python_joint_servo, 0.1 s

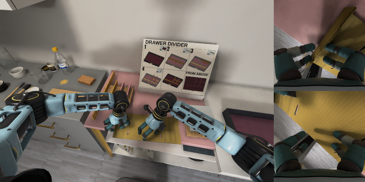R joints 46 23 -69 94 -110 86 -72, 368 0 26, -25 25 -93, 66 -66 -36, 65, tips 19 -41 125, 19 41 125, -19 41 125, -19 -40 125. L joints 61 40 -91 102 -113 89 9, 381 174 -1, -15 17 -97, 54 -81 -22, 18, tips 19 18 107, 19 -16 107, -19 -27 111, -19 17 107. Torso joints 741. Base. Head 10 49. Camera 125 16 619, 65 11 -75, 17 -99 0
right.servo_j([0.801, 0.399, -1.205, 1.644, -1.917, 1.507, -1.260])
right.gripper.move(0.065)
right.move_thumb(0.019, -0.041, 0.125)
right.move_index(0.019, 0.041, 0.125)
right.move_middle(-0.019, 0.041, 0.125)
right.move_ring(-0.019, -0.040, 0.125)
left.servo_j([1.070, 0.695, -1.590, 1.779, -1.964, 1.546, 0.158])
left.gripper.move(0.018)
left.move_thumb(0.019, 0.018, 0.107)
left.move_index(0.019, -0.016, 0.107)
left.move_middle(-0.019, -0.027, 0.111)
left.move_ring(-0.019, 0.017, 0.107)
torso.move(0.741)
base.move(0.000, 0.000, 0.000)
head.move(0.173, 0.848)

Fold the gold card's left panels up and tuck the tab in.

right.servo_j([0.784, 0.396, -1.201, 1.602, -1.896, 1.486, -1.306])
right.gripper.move(0.080)
right.move_thumb(0.019, -0.040, 0.125)
right.move_index(0.019, 0.056, 0.125)
right.move_middle(-0.019, 0.054, 0.127)
right.move_ring(-0.019, -0.041, 0.124)
left.servo_j([1.086, 0.661, -1.620, 1.803, -2.012, 1.539, 0.071])
left.gripper.move(0.022)
left.move_thumb(0.019, 0.019, 0.108)
left.move_index(0.019, -0.019, 0.108)
left.move_middle(-0.019, -0.025, 0.110)
left.move_ring(-0.019, 0.020, 0.108)
torso.move(0.740)
